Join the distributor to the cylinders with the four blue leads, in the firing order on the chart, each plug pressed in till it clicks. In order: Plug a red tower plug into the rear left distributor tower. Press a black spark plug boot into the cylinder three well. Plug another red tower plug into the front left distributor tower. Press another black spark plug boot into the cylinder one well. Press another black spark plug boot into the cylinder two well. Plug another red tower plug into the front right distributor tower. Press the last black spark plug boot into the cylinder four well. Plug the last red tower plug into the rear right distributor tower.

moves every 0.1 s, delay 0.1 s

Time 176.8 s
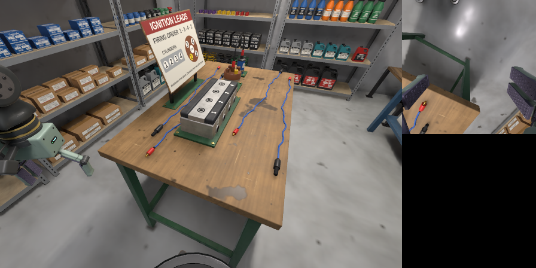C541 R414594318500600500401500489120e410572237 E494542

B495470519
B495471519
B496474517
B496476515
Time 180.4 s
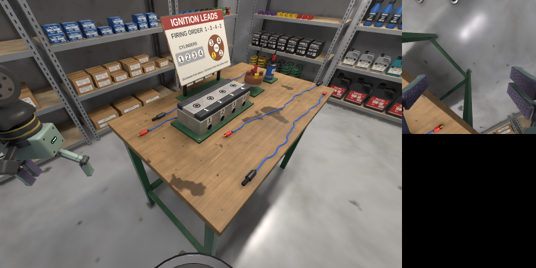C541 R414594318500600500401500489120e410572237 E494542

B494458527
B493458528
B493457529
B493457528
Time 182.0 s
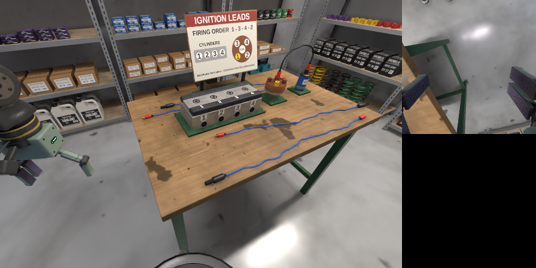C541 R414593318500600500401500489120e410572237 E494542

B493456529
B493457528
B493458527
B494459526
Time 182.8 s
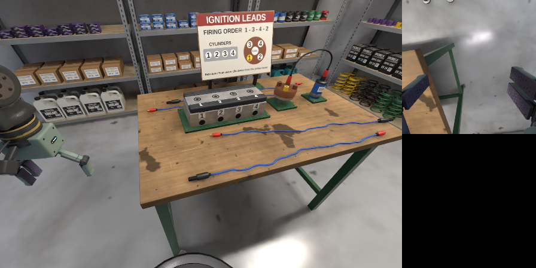C541 R414594318500600500401500489120e410572237 E494542

B495467521
B495468521
B495470520
B495472518
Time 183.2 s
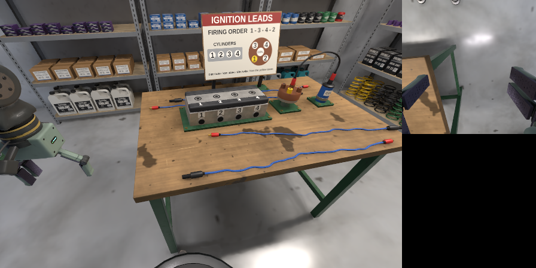C541 R414593318500600500401500489120e410572237 E494542

B495474517
B496475516
B496477515
B497480513
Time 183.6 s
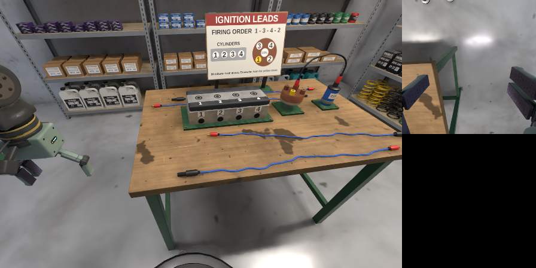C541 R414594318500600500401500489120e410572237 E494542

B497481512
B497484511
B497486510
B498488508
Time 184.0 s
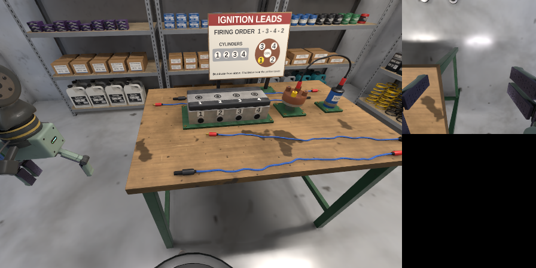C541 R414593318500600500401500489120e410572237 E494542

B498490506
B499493504
B499495503
hold
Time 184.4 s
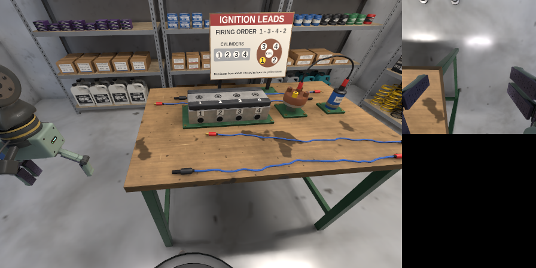C541 R414593318500600500401500489120e410572237 E494542

hold
hold
hold
hold
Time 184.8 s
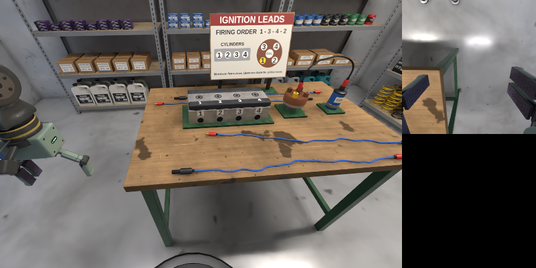C541 R414594318500600500401500489120e410572237 E494542

R500499500
R500495500e500495500
R500487500e500487500
R500481500e500481500
R500480500e500480500
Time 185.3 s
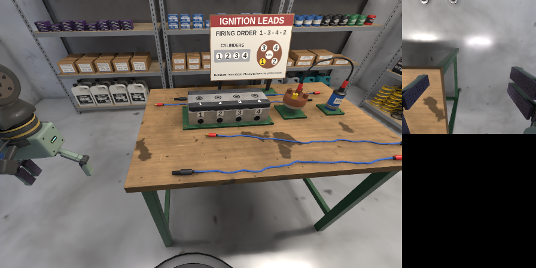C541 R414593318500600500401500489120e410572237 E494542

R500484500e500483500
R500491500e500489501
hold
R500500500
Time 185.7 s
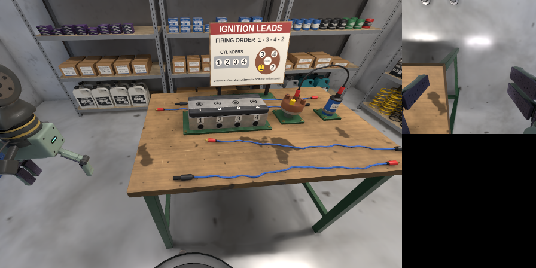C541 R414594318500600500401500489120e410572237 E494542

hold
hold
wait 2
B501497500
B502494500
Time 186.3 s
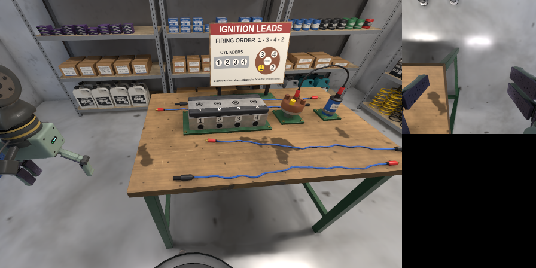C541 R414594318500600500401500489120e410572237 E494542

B503492500
B503490500
B504487500
B504484500
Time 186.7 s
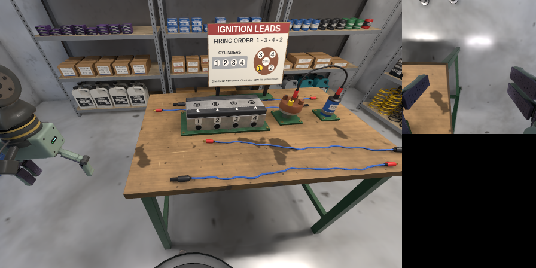C541 R414594318500600500401500489120e410572237 E494542

B505482500
B506480500
B507477500
B508475500
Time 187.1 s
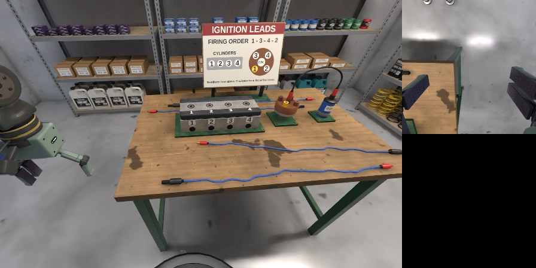C541 R414594318500600500401500489120e410572237 E494542

B508473500
B508471500
B509469501
B510467501
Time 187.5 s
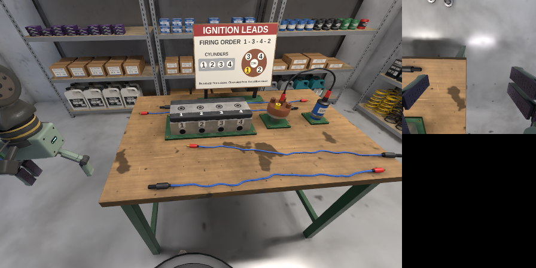C541 R414594318500600500401500489120e410572237 E494542

B511465500
B511464500
B511462500
B511461500
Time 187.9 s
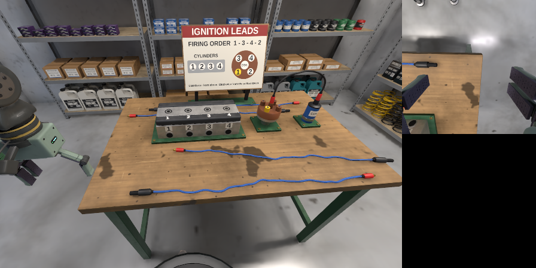C541 R414594318500600500401500489120e410572237 E494542

B512459500
B513458500
B513457500
B513457500
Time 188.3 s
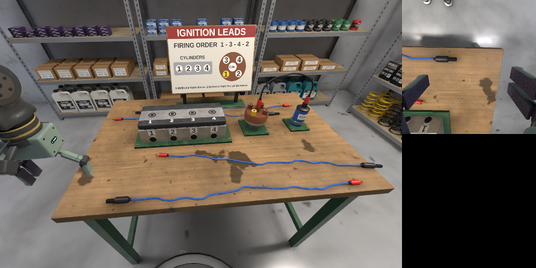C541 R414593318500600500401500489120e410572237 E494542

B513456501
B513456500
B513454500
B514454500
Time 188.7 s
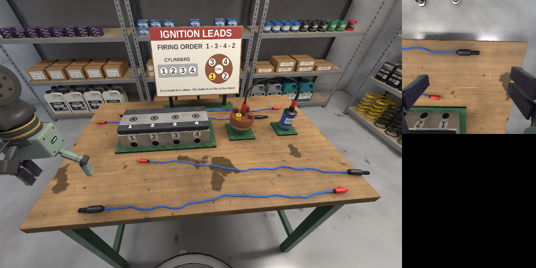C541 R414594318500600500401500489120e410572237 E494542

B514455500
B514454500
B514454501
B513455501
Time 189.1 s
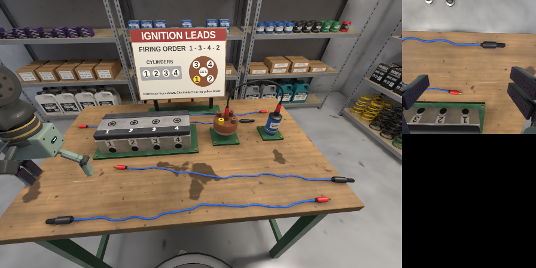C541 R414594318500600500401500489120e410572237 E494542

B513455500
B513456500
B513457500
B513457500
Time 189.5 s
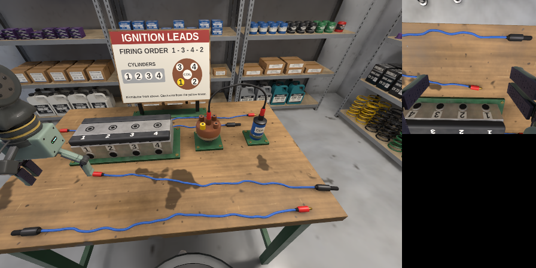C541 R414593318500600500401500489120e410572237 E494542

B512458500
B512460500
B512462500
B511463501
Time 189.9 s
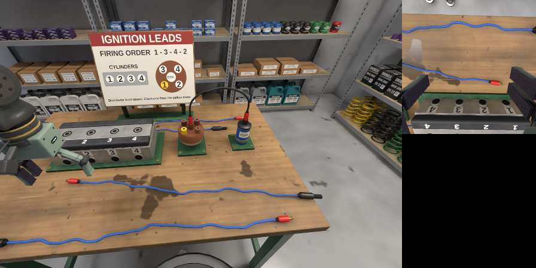C541 R414593318500600500401500489120e410572237 E494542

B510464501
B510467500
B510468500
B509470500
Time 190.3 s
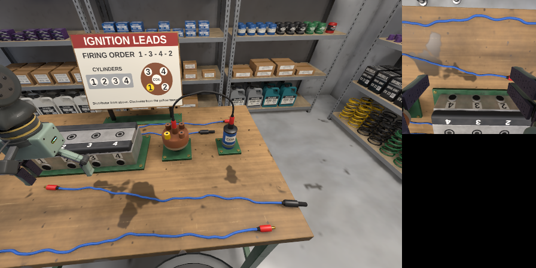C541 R414593318500600500401500489120e410572237 E494542

B508472500
B508474500
B507476500
B506478500
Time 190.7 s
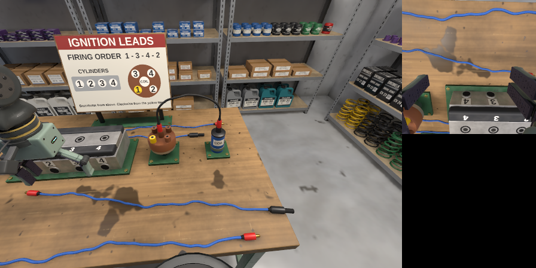C541 R414593318500600500401500489120e410572237 E494542

B506480500
B505483500
B504486500
B504488500
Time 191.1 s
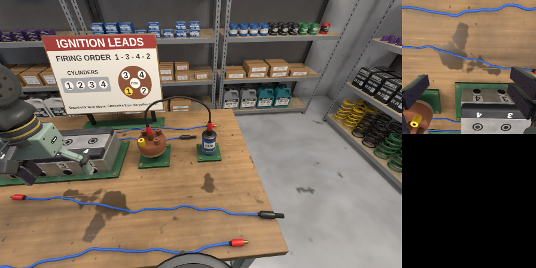C541 R414593318500600500401500489120e410572237 E494542

B503490500
B502493500
B501495500
hold
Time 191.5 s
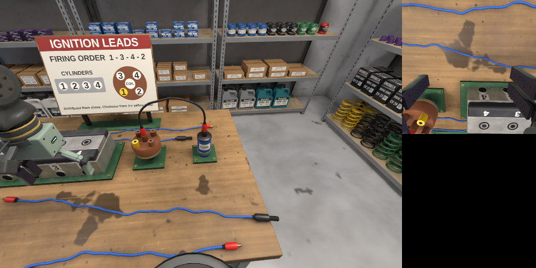C541 R414593318500600500401500489120e410572237 E494542

hold
hold
R507491504502494500460e502487498
R515482510504488500460e505471497
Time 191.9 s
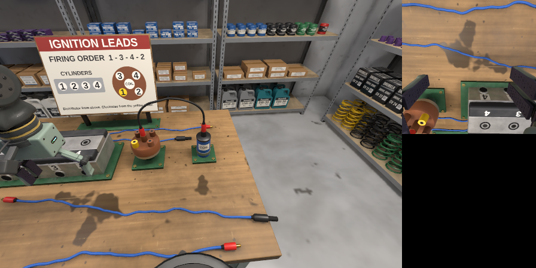C541 R414594318500600500401500489120e410572237 E494542

R521480516506482501460e509458496
R525483521506476502460e510459500
R526484524506473502460e509465510
R525485527505473502460e507472519
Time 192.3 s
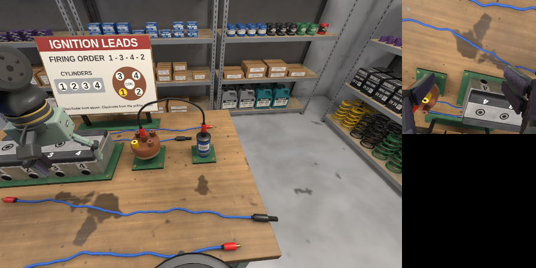C541 R422586325497600507407500464101e413557237 E494542

R523485530504472502460e506475528
R521485533502471501460e505480537
R516483535500470499466e504489547
R514482538499469498500e505494553
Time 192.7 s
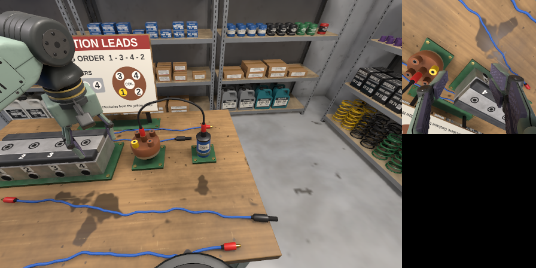C541 R432579337490599509430500428065e416546248 E494542

R511483540499470497500e510490550
R510484540499470497500
R508485539499470496500
R507486539500469495500
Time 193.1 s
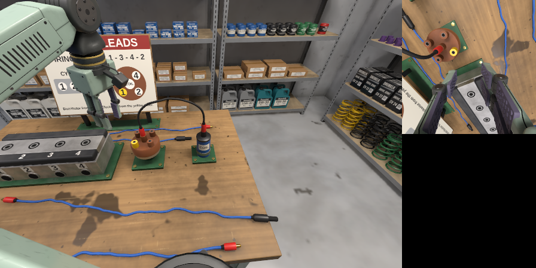C541 R437572354492600502469500405040e421541270 E494542

R507488537501470495500
R508490534501470496500
R508493531501471497500
R508496527501473499500
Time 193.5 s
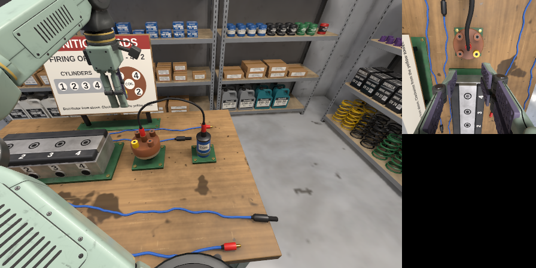C541 R441566371499600499516499401040e429536287 E494542

R509499522501475500500
R511501519501476500500
R511503516501477501500
R512504514500477502500
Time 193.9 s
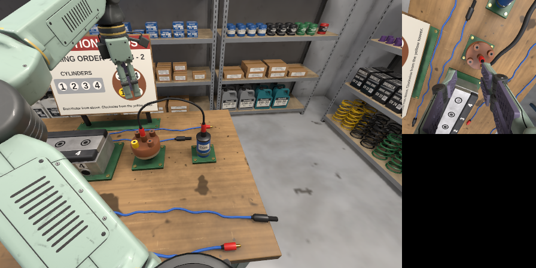C541 R445565381501600500552499415040e436535297 E494542

R514506511499478502500
R516507510498478502500
R516508509497477502500
R517510509497477502500
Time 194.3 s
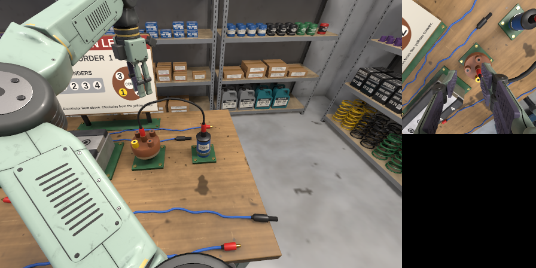C541 R451568386499600498578500437040e441534302 E494542

R518512508496477502500
R520513506495476502500
R521514506495475502500
R521514506495474502500
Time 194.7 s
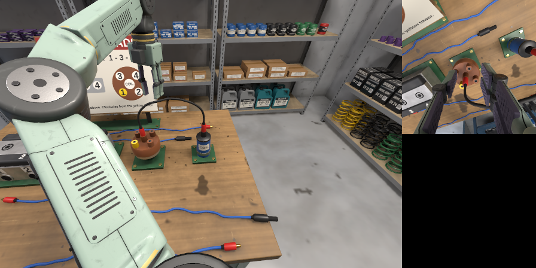C541 R459573390498600490595499469040e447535309 E494542

R522515506495474501500
R522516506495474500500
R522517506495474499500
R522517507495474499500
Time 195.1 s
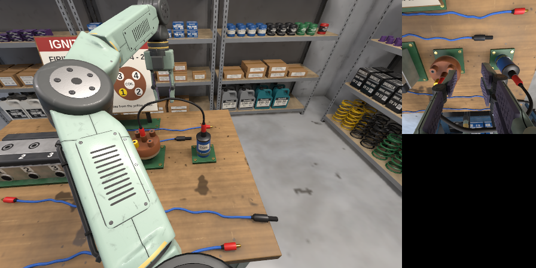C541 R469579392501598482600500508040e453538316 E494542

R523517508496474499500
R521517509496474498500
R521517510497474498500
R521518512498473498500
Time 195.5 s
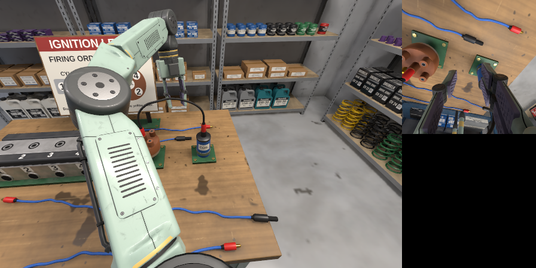C541 R478587396511597478589500546040e456543321 E494542

R520517514499472499500
R519517516500472500500
R518517518501473500500e504502503
R518518519501472500500
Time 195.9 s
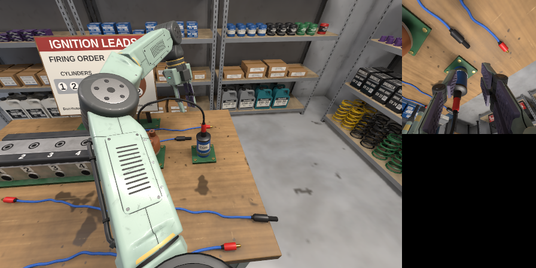C541 R487594402521596482563501578040e458547324 E494542

R517518521501472501500
R517519523501471502500
R516522524501472503500
R514523522501475504500
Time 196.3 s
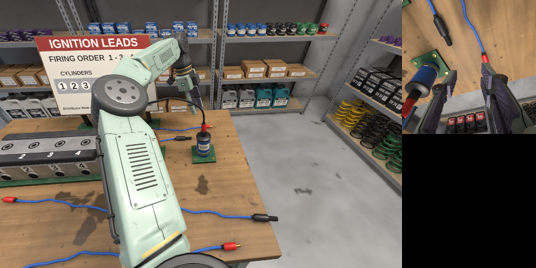C541 R495603411525597493524501597040e461548327 E494542

R511521516501482503500
R507516509501490502500
R502509504
R501503501
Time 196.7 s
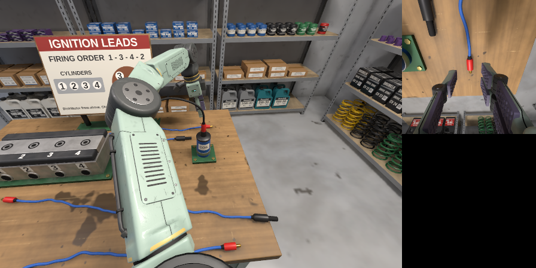C541 R500612418521598500496501600040e465551330 E494542

hold
hold
hold
Re504492499
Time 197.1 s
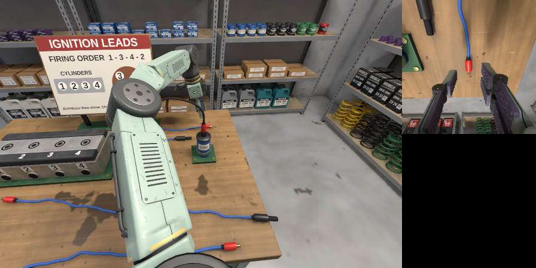C541 R500612418521598501496500600040e465551330 E494542

Re509486498
Re512485498
Re512486498
Re513486498
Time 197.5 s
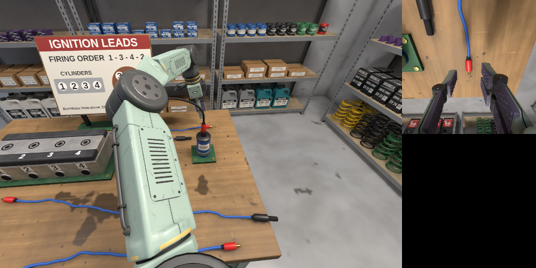C541 R500612418521598501496500600040e469547329 E494542

Re513488499
Re514489499
hold
hold
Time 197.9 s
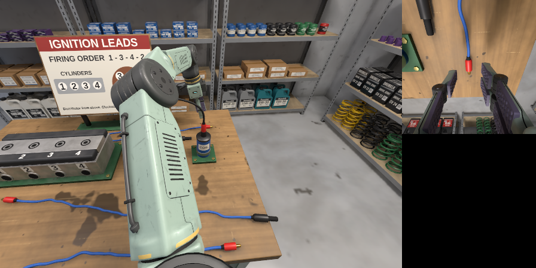C541 R500612418521598501496500600040e474542329 E494542

R500502500500499500500
R503512500500498500500
R505523500500498500500e492511503
R506530500500497500500e488516504
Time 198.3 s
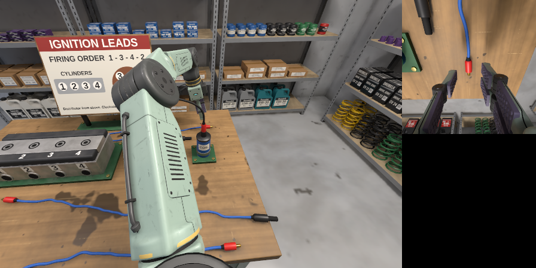C541 R501616418521598501494500600040e475542329 E494542

R506531499500497500500e487517504
R506524500e489516502
R504517500501499500500e492512503
R503514500e493511502
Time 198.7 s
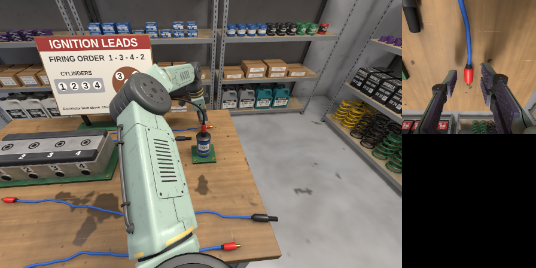C541 R503628418521598502491500600040e470549331 E494542

R503512500e495510502
R501507500
R500502500
hold
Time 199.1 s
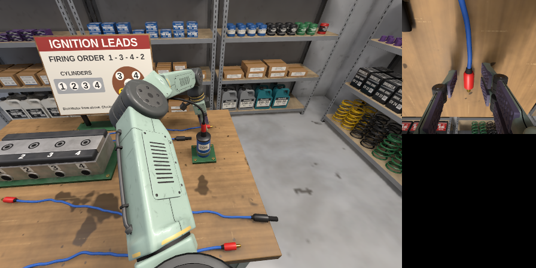C541 R504632418521598502490500600040e468553332 E494542

R500500500500500500460
hold
hold
hold
hold
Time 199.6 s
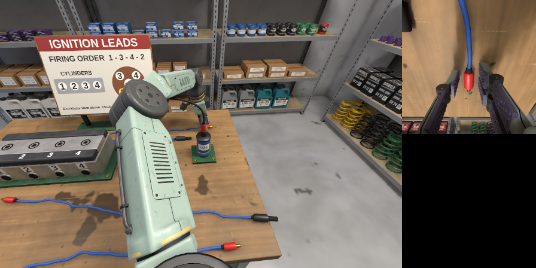C541 R504632418521598502490500600027e468553332 E494542

hold
hold
hold
hold
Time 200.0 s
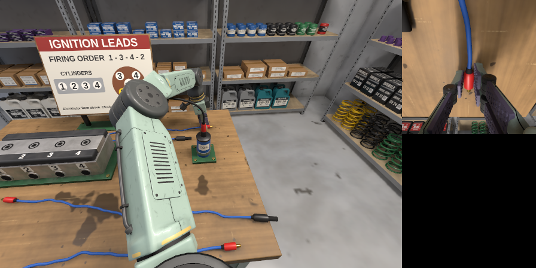C541 R504632418521598502490500600015e468553331 E494542

hold
hold
hold
R500486500e498499500
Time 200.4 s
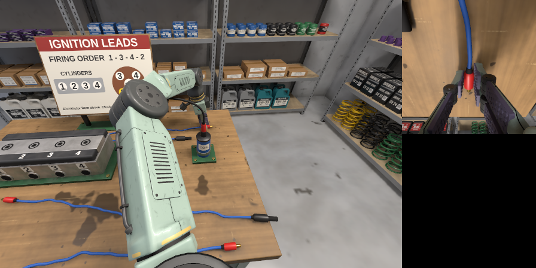C541 R504632418521598502490500600015e468553331 E494542

R500471499500501501500e494498497
R499459496500505502500e494496496
R497452493499508504500e498493496
R493449489499513506500e499490495
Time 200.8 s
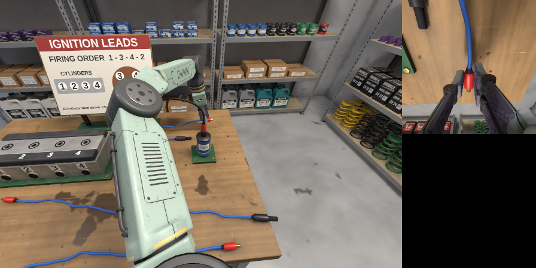C541 R504618417519598502495499600015e466551330 E494542

R490450485500517507500e497489494
R484452483500520508500e494490492
R478454481501522508500e491487490
R473458481501522507500e488483486
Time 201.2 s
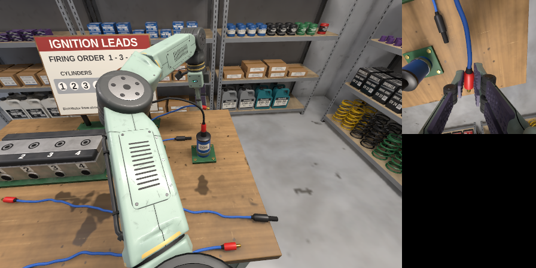C541 R498596411508600499521499598015e464546327 E494542

R468460480501522507500e484487484
R465462481502522507500e482487482
R463465481503523506500e479486478
R462466481503523506500e477491478
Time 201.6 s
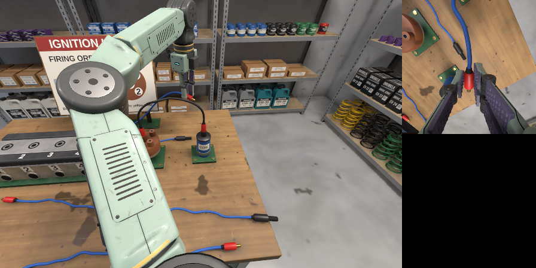C541 R484579402498600502552499585015e456540320 E494542

R462469481504523506500e475494477
R462473482505523506500
R462476482506523505500e473496471
R465480483507522505500e471505473
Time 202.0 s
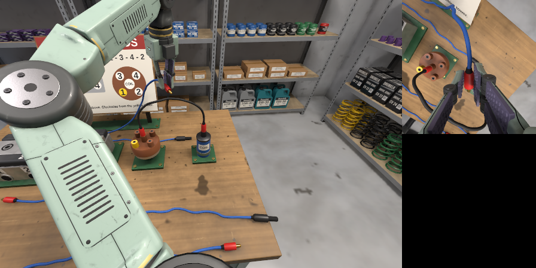C541 R467566394492599512579499562015e445536308 E494542

R467484484507522505500e472506471
R471488485509522505500e472506468
R473491485510522504500
R475496485511521503500
